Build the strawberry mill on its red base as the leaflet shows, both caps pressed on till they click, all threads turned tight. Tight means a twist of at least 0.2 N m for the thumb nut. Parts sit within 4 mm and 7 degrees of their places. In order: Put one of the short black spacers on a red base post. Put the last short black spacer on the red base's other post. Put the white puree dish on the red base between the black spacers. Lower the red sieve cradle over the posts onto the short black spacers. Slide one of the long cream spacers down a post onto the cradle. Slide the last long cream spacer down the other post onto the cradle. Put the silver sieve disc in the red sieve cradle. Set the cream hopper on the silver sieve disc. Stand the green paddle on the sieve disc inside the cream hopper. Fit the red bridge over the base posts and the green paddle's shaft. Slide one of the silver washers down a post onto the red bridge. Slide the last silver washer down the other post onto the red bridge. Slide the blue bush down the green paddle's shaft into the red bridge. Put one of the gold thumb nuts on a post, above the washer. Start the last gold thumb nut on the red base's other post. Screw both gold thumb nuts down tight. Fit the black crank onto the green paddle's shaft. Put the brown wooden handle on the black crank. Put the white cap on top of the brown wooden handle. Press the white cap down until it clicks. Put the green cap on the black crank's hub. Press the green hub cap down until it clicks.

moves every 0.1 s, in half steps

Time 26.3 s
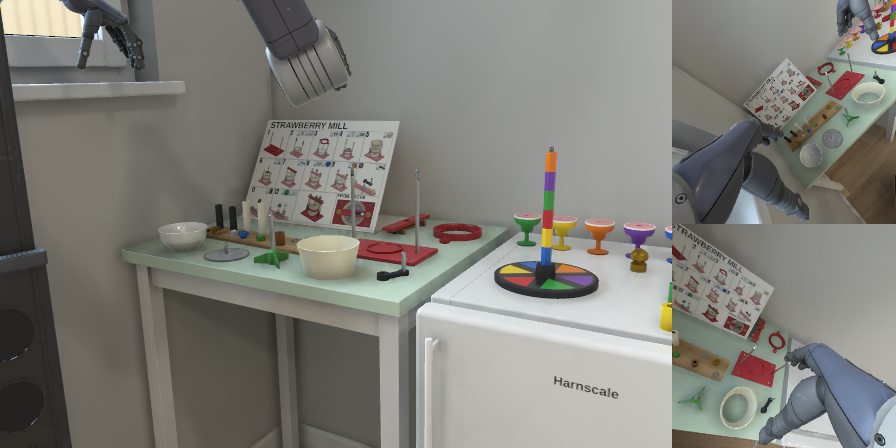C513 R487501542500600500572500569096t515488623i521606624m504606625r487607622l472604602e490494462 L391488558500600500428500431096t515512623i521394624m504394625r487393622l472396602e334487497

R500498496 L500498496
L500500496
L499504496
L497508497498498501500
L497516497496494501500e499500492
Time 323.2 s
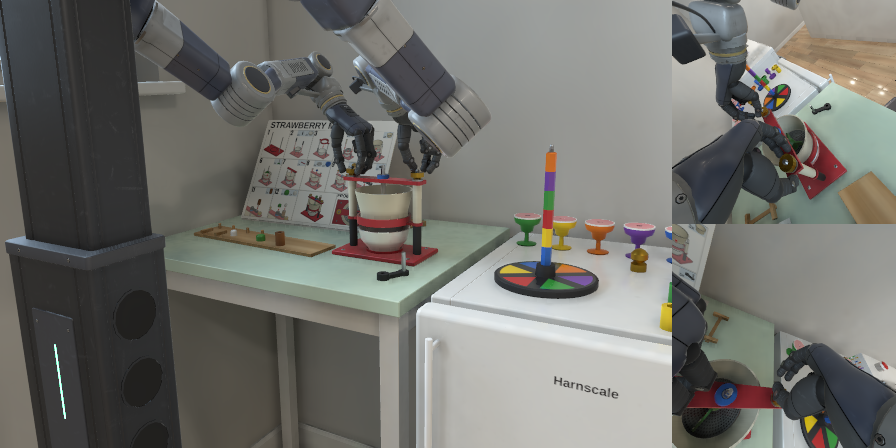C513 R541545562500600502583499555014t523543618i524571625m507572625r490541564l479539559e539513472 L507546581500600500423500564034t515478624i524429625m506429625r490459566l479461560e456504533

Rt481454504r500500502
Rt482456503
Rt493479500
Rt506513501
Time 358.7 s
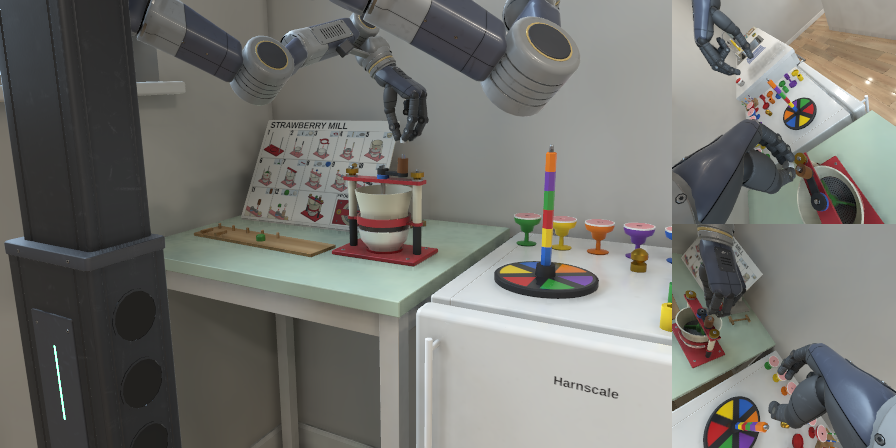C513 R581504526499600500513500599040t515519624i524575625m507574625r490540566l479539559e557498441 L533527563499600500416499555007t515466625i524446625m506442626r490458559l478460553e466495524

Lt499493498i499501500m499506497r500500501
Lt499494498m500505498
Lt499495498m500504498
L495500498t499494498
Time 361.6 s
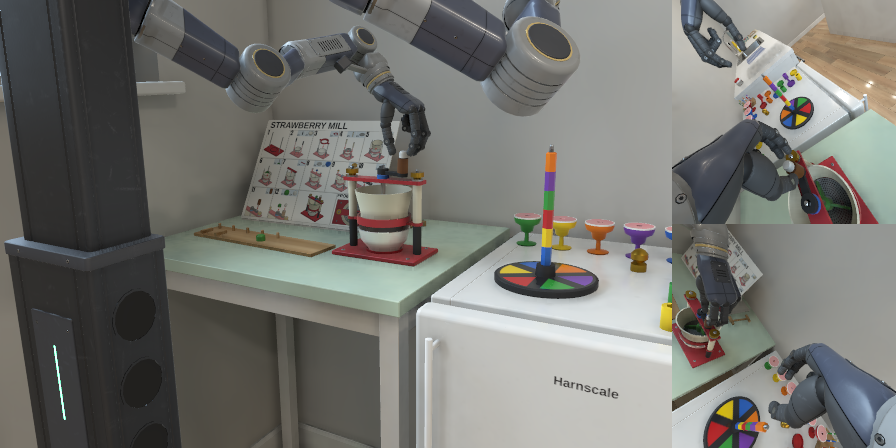C513 R581504526500600500513500599040t515519624i524575625m507574625r490540566l479539559e557498441 L533535562500600498416501555030t515476625i523432626m507431626r490460562l479462556e465498524

Lr500499503l500500502
Lr500500502
Lr500500502l500500501
Lr500501501l500500501
L497496499r500501501
L497494499l500499501
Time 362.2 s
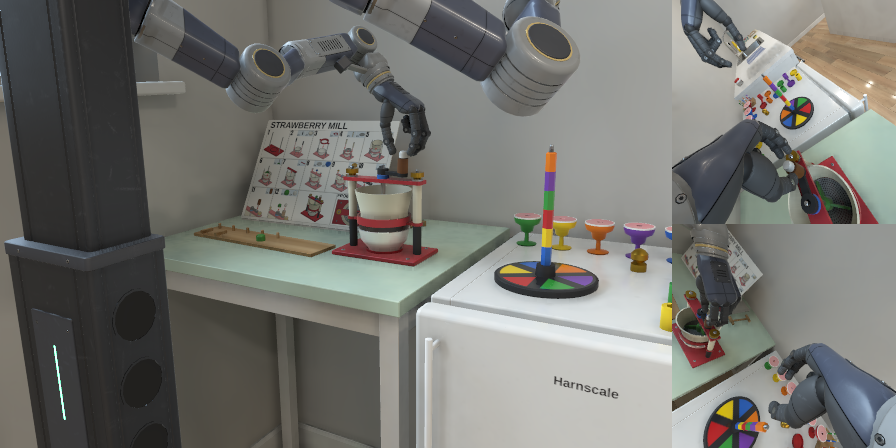C513 R581504526500600500513500599040t515519624i524575625m507574625r490540566l479539559e557498441 L533535562500600498416501555029t515475624i523432626m507431626r490460565l479462559e465498524

L496490500r500500501
L496486500
L496484500
L497484497
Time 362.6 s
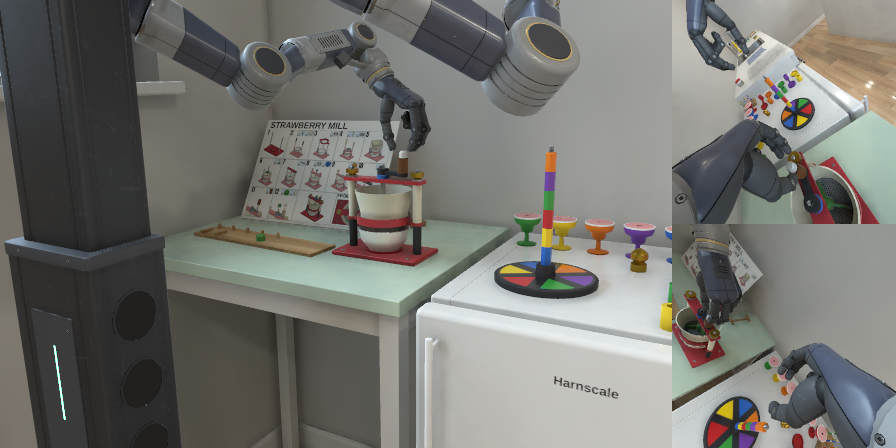C513 R581504526500600500513500599040t515519624i524575625m507574625r490540566l479539559e557498441 L533532562500600498416501555029t515475624i523432626m507431626r490460566l479461559e465497524

L497488497
L496492500
L496494500
hold
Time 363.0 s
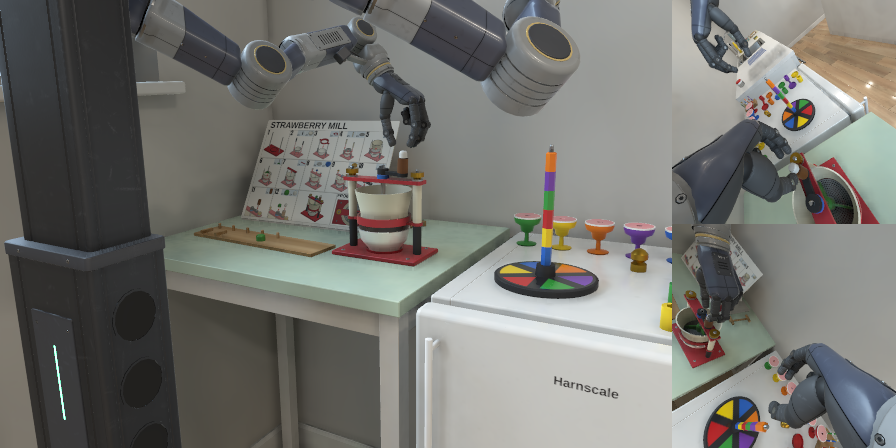C513 R581504526500600500513500599040t515519624i524575625m507574625r490540566l479539559e557498441 L532530562500600498416501555029t515475624i523432626m507431626r490460566l479461559e465496524

hold
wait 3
Lt500486500i498507500m497508501
Lt500484500m497509500
Li499507500m498510499
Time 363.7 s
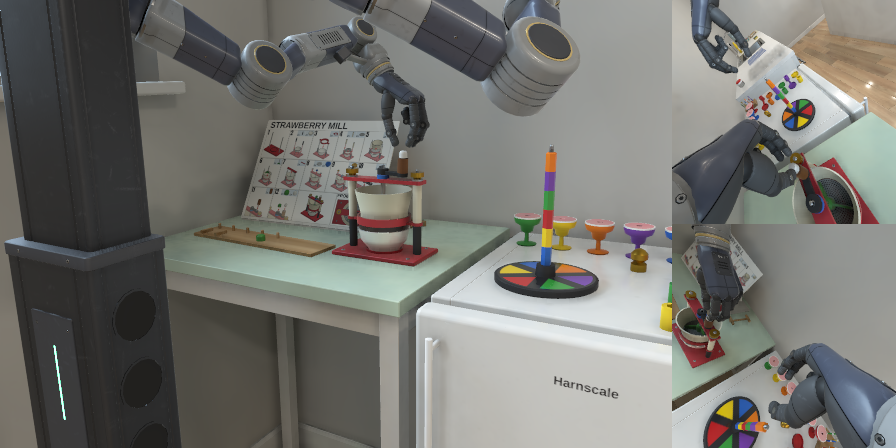C513 R581504526500600500513500599040t515519624i524575625m507574625r490540566l479539559e558498441 L533530562500600498416501555014t515465624i522437626m504437627r490460566l479461559e465496524

Li500508499m500511497
Li500509499
Lt500499500i499508499
Li499504499
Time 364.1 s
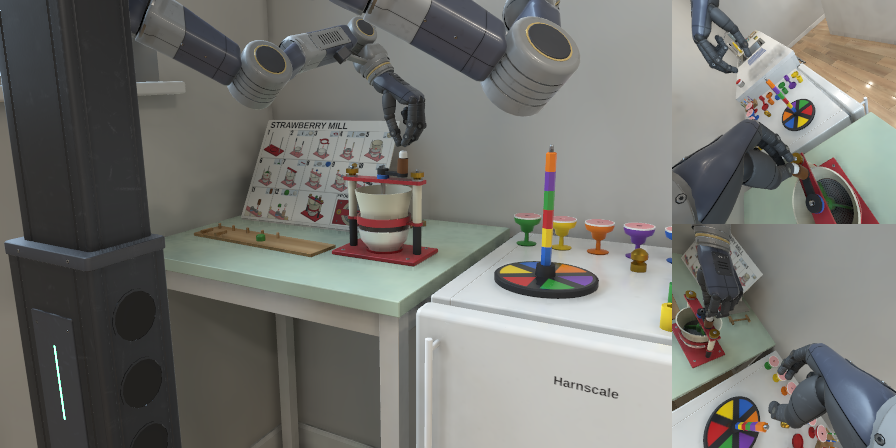C513 R581504526500600500513500599040t515519624i524575625m507574625r490540566l479539559e557498441 L533530562500600498416501555000t515460624i521446625m504447624r490460566l479461559e465496524

hold
hold
L492506501500500496500
L490512502503500492500
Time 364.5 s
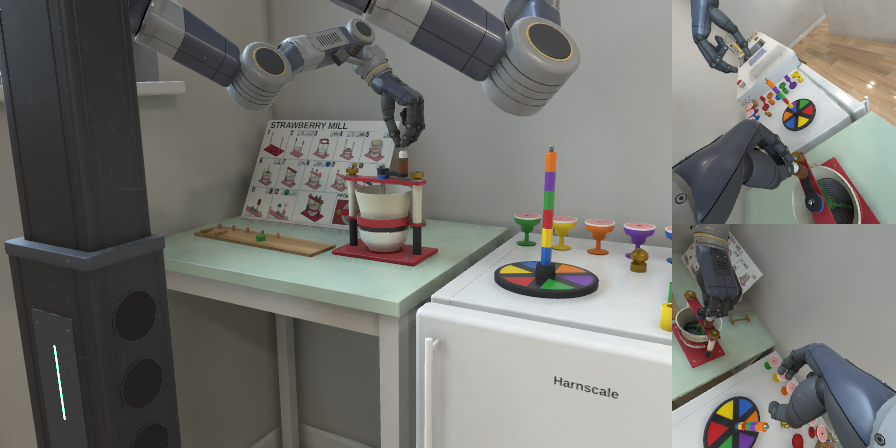C513 R581504526499600500513500599040t515519624i524575625m507574625r490540566l479539559e557498441 L532531563502600498416503555000t515460624i521447624m504447624r490460566l479461559e465497524

L496512500506500500500
L505506496508500510500
L508504494508500514500
L508504494510500513500
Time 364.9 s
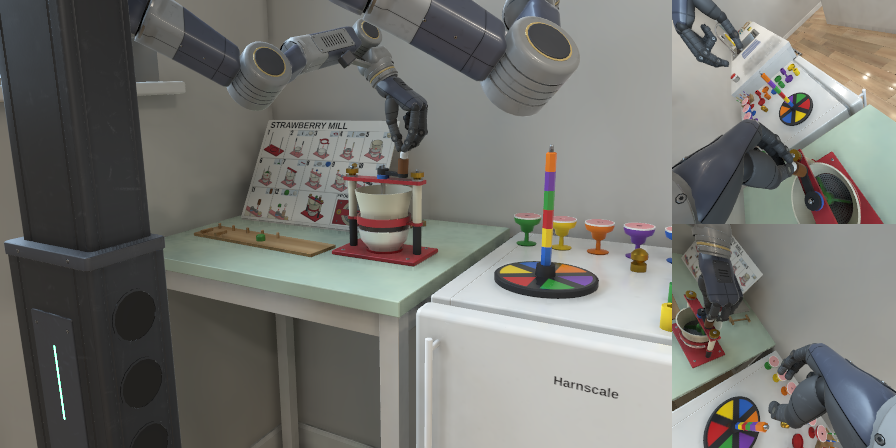C513 R581504526500600500513500599040t515519624i524575625m507574625r490540566l479539559e557498441 L533533562496600503416495555000t515460624i521447624m504448624r490460566l479461559e465497523

L506504498509500511500
L503504497506500510500
L499506498
L495510498
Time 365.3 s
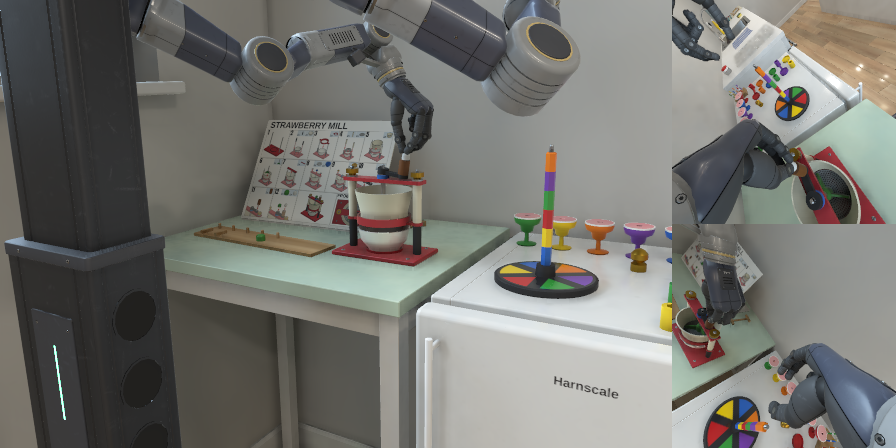C513 R581504526500600500513500599040t515519624i524575625m507574625r490540566l479539559e557498441 L534534562489599508417486554000t515460624i521447624m504448623r490460566l479461559e466495524

L491514499t500498499m500500501
L489520500m501499502
L487528501t500497498
L485536500t500496498m501498503
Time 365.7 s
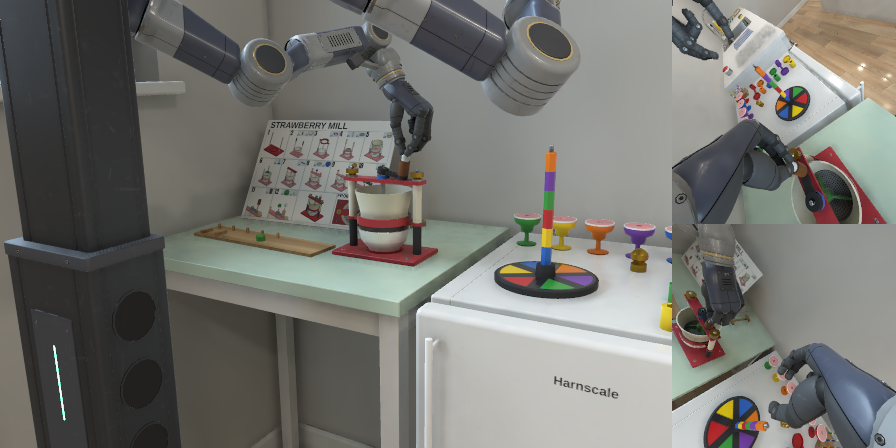C513 R581504525500600501513500599040t515519624i524575625m507574625r490540566l479539559e557497441 L535535562491599509417488554000t516460624i521447624m505449622r490460566l479461559e466496524

L483540501t500495498i500502499
L481544501t500494499m499496504
hold
L484542504499500507500
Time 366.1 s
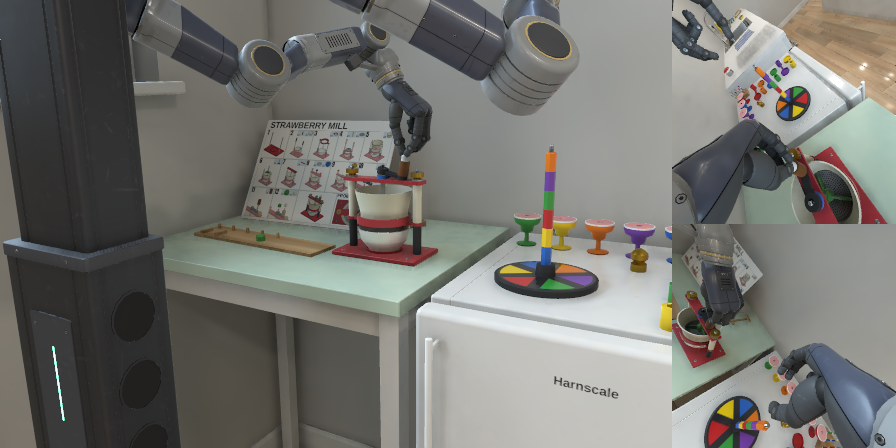C513 R581504525500600501513499599040t515519624i524575625m507574625r490540566l479539559e558497442 L534535562492599509417488554000t516459624i521447624m504450622r490460566l479461559e465497523

L488534503t500499501i500502500m499496504
L490522502i500503500m499494505
L493510503i500505499m499493505
L496502502i500506498m500491505
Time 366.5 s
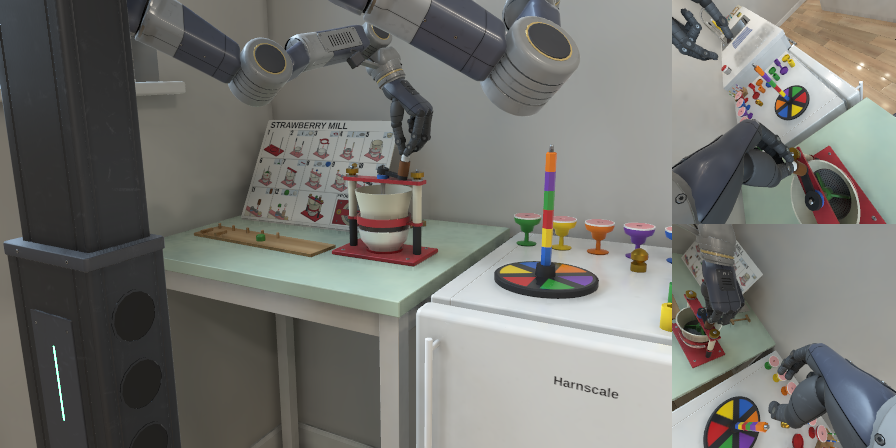C513 R581504526499600500513500599040t515519624i524575625m507574625r490540566l479539559e558498442 L534535562489599509417486554000t515458624i521447625m504449623r490460566l479461559e466496524

L496496500t500500499m500489505
L496494500497500499500t500501498i499503498m501489505
L488488503492500486500t500500499i499500499m500505497
L481484506486500477500
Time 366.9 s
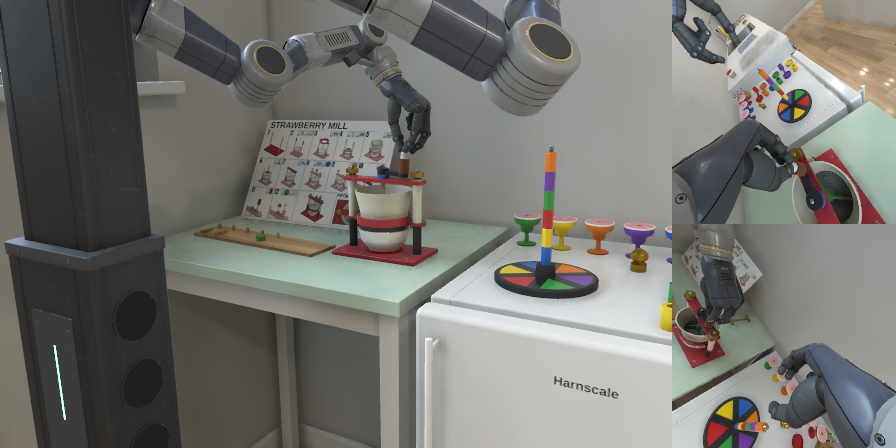C513 R582504526500600500513500599040t515519624i524575625m507574625r490540566l479539559e558497442 L534534563493600506417491554001t515460623i521448624m504441627r490460566l479461559e466496524

L483482507489500483500
L491480504
L497476499i500501500e507486501
L498474496e510484498
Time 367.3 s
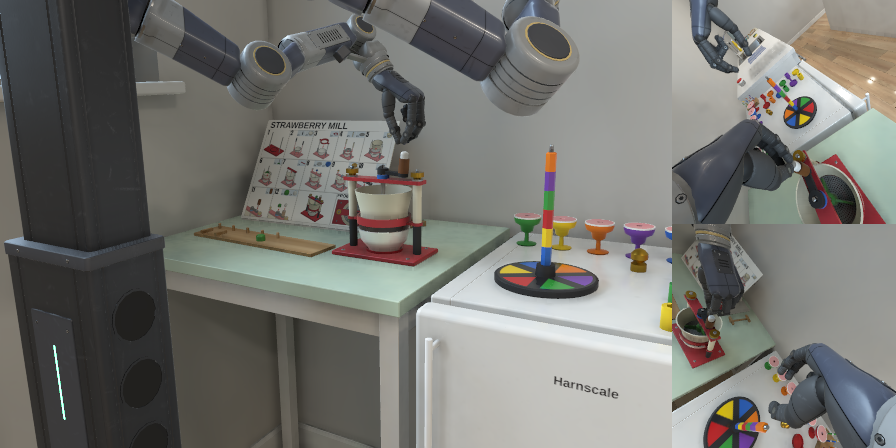C513 R581504526500600500513500599040t515519624i524575625m507574625r490540566l479539559e558498441 L533529564500600501416500555000t515460624i521447624m504448624r490460566l479461559e465497524

L497476497
L497480499
L496488500
hold
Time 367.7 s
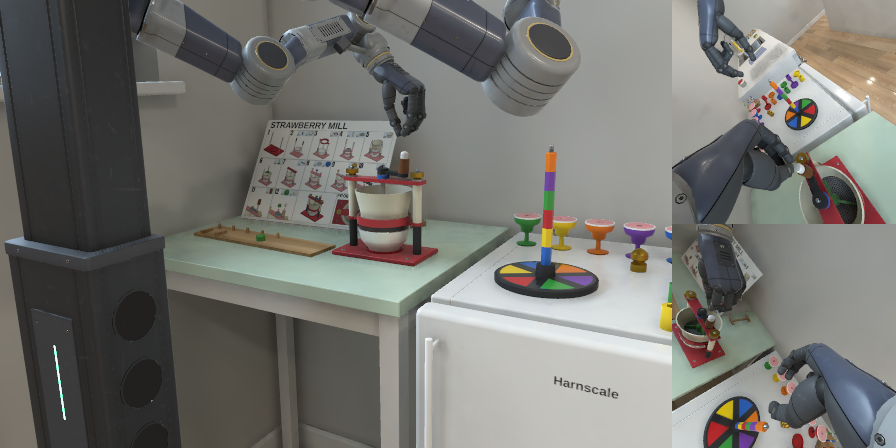C513 R581504526500600500513500599040t515519624i524575625m507574625r490540566l479539559e558498441 L533525563500600501416500555000t515460624i521447624m504448624r490460566l479461559e466495524

hold
hold
hold
L483478505t500511501i503488501m502488502
L462462513t500519501i503481502m502480502
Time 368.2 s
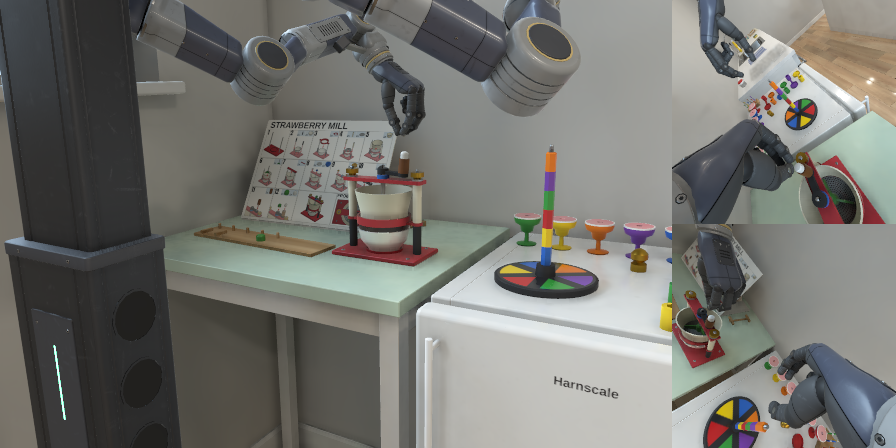C513 R582504526499600500513500599040t515519624i524575625m507574625r490540566l479539559e558498441 L532524564500600501416500555001t515461624i521445625m504445624r490460566l479461559e467495524

L435478527t500520500i502483500m502480501
L411508537i501488500
L405528542
L406534541m500498500
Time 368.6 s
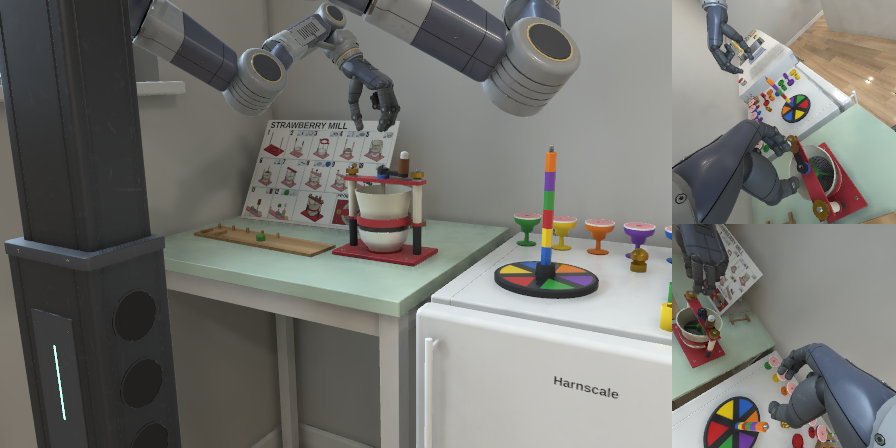C513 R581504526499600500513500599040t515519624i524575625m507574625r490540566l479539559e558498442 L515524571501600501416500554040t515481624i524426625m506426625r490460566l479461559e462501526

L408538538e470530517
L409540537e470526517
L409542537e468526522
L410542539
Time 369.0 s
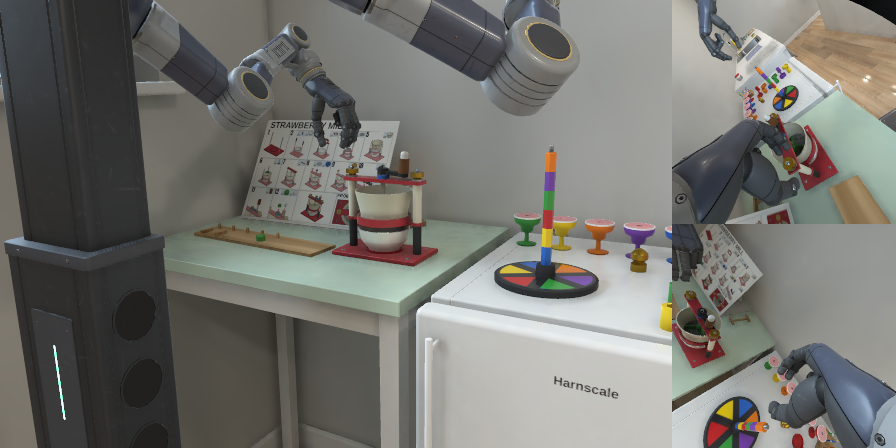C513 R581504526499600500513500599040t515519624i524575625m507574625r490540566l479539559e558498441 L498531579501600501416500555041t515481624i524425626m506425625r490460566l479461559e455508530

L414540538
L416538537e435536537
L417542534e421540539
L414550533498500501500
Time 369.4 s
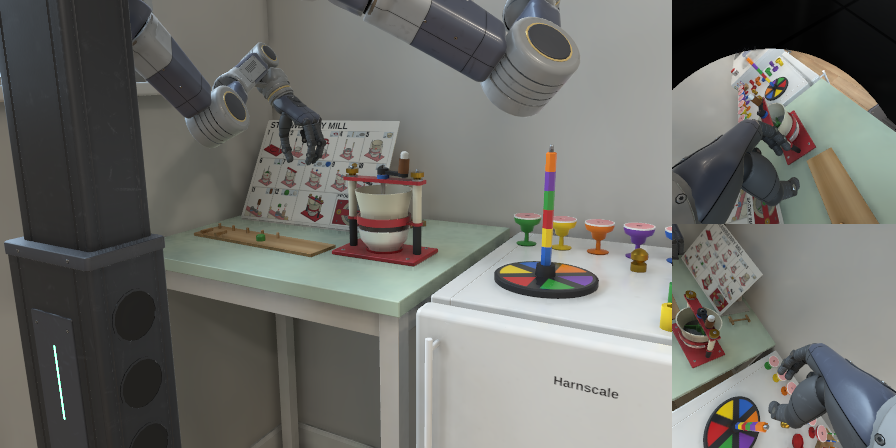C513 R581504526499600500513500599040t515519624i524575625m507574625r490540566l479539559e558498441 L476542589500600501416500555042t515481624i524425626m506425625r490460566l479461559e442516537

L419556534
L423562534
L430570529
L439580525
